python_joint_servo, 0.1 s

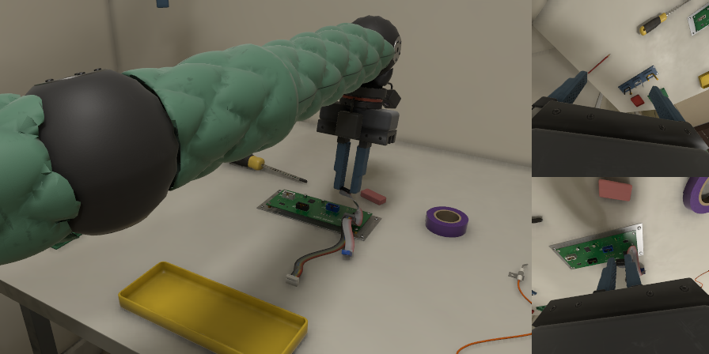R joints 97 -18 -102 34 -75 101 2, 893 291 65, -16 -18 -97, 75 -66 0, 16. L joints 139 -12 115 100 44 74 109, 629 627 310, 0 0 -100, 0 -100 0, 110. Torso joints 541. Camera 646 -388 431, 15 88 -45, 98 -17 -1
right.servo_j([1.686, -0.314, -1.781, 0.593, -1.305, 1.758, 0.041])
right.gripper.move(0.016)
left.servo_j([2.428, -0.201, 2.003, 1.754, 0.760, 1.292, 1.897])
left.gripper.move(0.110)
torso.move(0.541)

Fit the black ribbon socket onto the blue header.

right.servo_j([1.683, -0.314, -1.782, 0.594, -1.307, 1.753, 0.038])
right.gripper.move(0.000)
